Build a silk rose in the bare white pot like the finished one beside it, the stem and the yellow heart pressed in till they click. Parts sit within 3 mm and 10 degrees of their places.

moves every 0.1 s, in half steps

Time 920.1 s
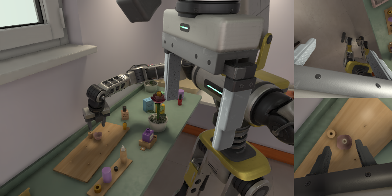C528 R440641447484595526585500552051e488591493 L518535310500600500462500593110e584509310

R496536504
R496536504
R499532501
R500528500
R500524500
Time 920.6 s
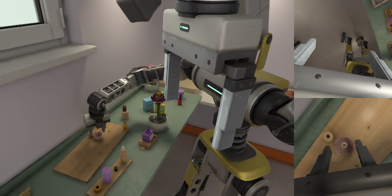C528 R440650448484595526585500552051e489594493 L518535310500600500462500593110e584509310

R500518500
R500510500
hold
hold
hold
R500498500500500500497
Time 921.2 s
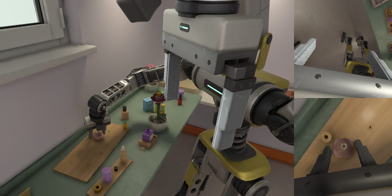C528 R440652448484595526585500552051e490594493 L518535310500600500462500593110e584509310

R500498500500500500496
R500500500500500500497
hold
R500500500500500500497
hold
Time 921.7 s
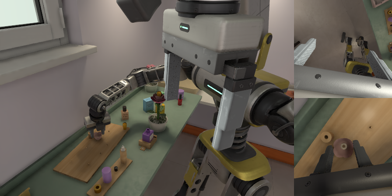C528 R440652448484595526585500552042e490594493 L518535310500600500462500593110e584509310

R500500500500500500497
hold
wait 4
R500482500
R501464501
R503454508
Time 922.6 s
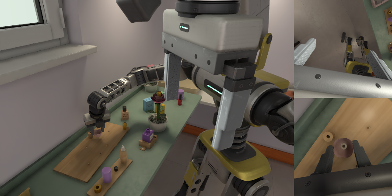C528 R440647448484595526585500552040e489593493 L518535310500600500462500593110e584509310

R510454519
R519460544500498500500
R529466569
R539470586500496500500
R543472593
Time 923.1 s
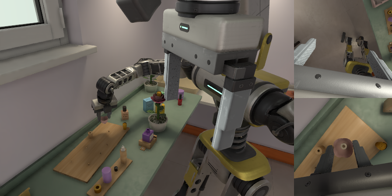C528 R447637465483595526584501554040e497586507 L518535310500600500462500593110e584509310

R543474593501496499500
R543474593501496499500
R542472594500496500500
R542472594
R542472594500498500500
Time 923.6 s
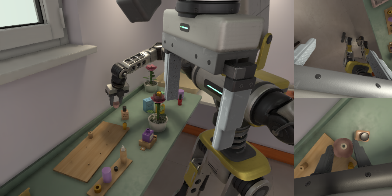C528 R459630491482595525582501557040e517568526 L518535310500600500462500593110e584509310

R542472594501496499500
R543472595e590430522
R543472595499496499500
R542472594
R542472594500498500500
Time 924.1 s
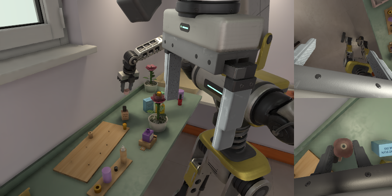C528 R470622517482595524580500560040e541549531 L518535310500600500462500593110e584509310

R543472593501496499500
R543472593501496499500
R542472594500496500500e567482491
R542472594
R542474594500496500500
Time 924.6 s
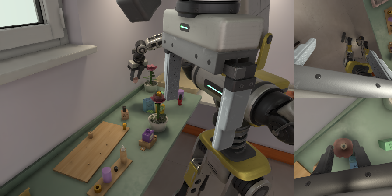C528 R481614542481595524578500562040e560541529 L518535310500600500462500593110e584509310

R543474595
R543472593503496500500
R543472593503496500500
R542472594500496500500e525516499
R542472594500496500500
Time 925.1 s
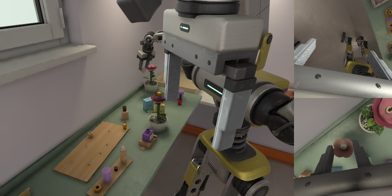C528 R493607568480595523576500565040e569542527 L518535310500600500462500593110e584509310

R542474594500496500500
R543474593501496499500
R539478589
R535486580500498500500
R527494562
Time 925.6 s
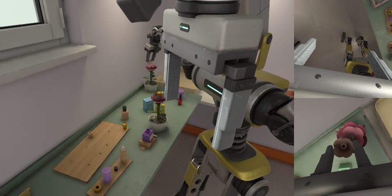C528 R503602592479595522574501567040e567547529 L518535310500600500462500593110e584509310

R519498541
R510500519503500500500
hold
hold
R500510500
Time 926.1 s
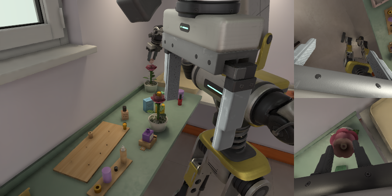C528 R505602596479595523574500567040e565548530 L518535310500600500462500593110e584509310

R499520501
R499522501
R500518500
R500518500
R500522500
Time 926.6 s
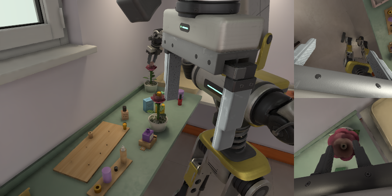C528 R505607596479595523574500567040e565550530 L518535310500600500462500593110e584509310

R500522500
R500516500e502516504
R500510500e500510503
Re499502501
hold
hold
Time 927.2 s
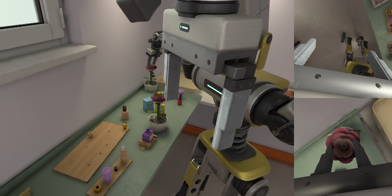C528 R505611596479595523574500567040e566552531 L518535310500600500462500593110e584509310

R500500500500500500511
hold
hold
hold
R500490500
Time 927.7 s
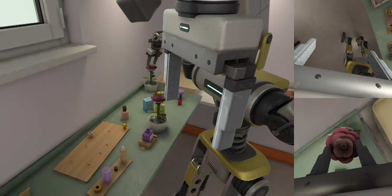C528 R505611596479595523574500567051e566552531 L518535310500600500462500593110e584509310

R499472499
R498466487
R493476466499500499500
R486494444
R479512422497498497500
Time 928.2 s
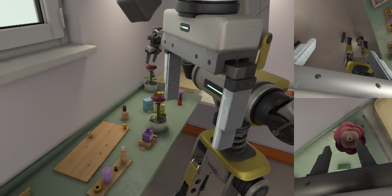C528 R503605589480595522574500567051e568548529 L518535310500600500462500593110e584509310

R474522407
R474526401497498497500e516486491
R472526400e512490492
R472526400496500499500
R472526400496500499500
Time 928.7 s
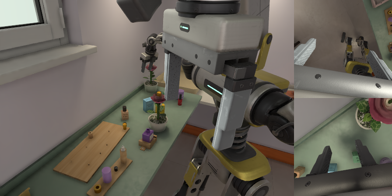C528 R496612562482596520573500568051e572543526 L518535310500600500462500592110e584509310

R472526400497498497500
R472526400497498497500
R472526400497498497500e475498507
R472526400497498497500e468506512
R472526400496500499500
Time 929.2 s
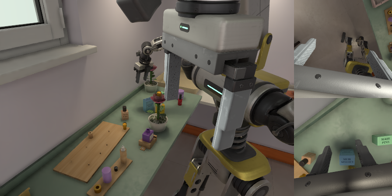C528 R489618535484597518572499569051e566541527 L518535310500600500462500593110e584509310

R472526400496500499500
R474526401497498497500
R475526399497498497500
R473528398497500497500
R472526400497500497500
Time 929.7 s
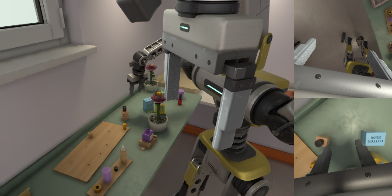C528 R482626507485598516571500570051e549545531 L518535310500600500462500593110e584509310

R472526400497500497500
R474528401497500497500
R472532402497498497500
R474536407
R476538413
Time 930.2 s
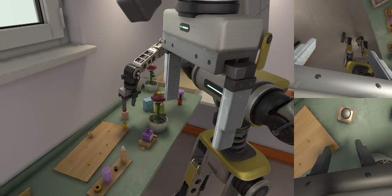C528 R475634480488598513571499571051e523562529 L518535310500600500462500593110e584509310

R481534429497500500500
R487526451
R494514473
R497506489
hold
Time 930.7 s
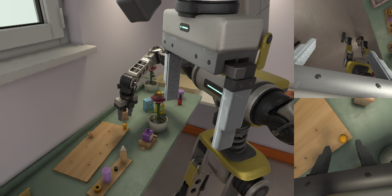C528 R472640468488598512571500571051e513573523 L518535310500600500462500593110e584509310

hold
hold
R499512504500500500481
R496528504
R496536504
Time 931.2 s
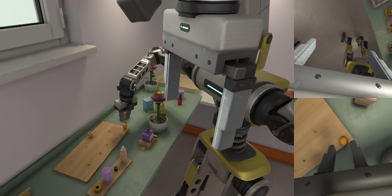C528 R471644469488598512571500571032e513573523 L518535310500600500462500593110e584509310

R497536503
R499532501
R500528500
R499522501
R500518500
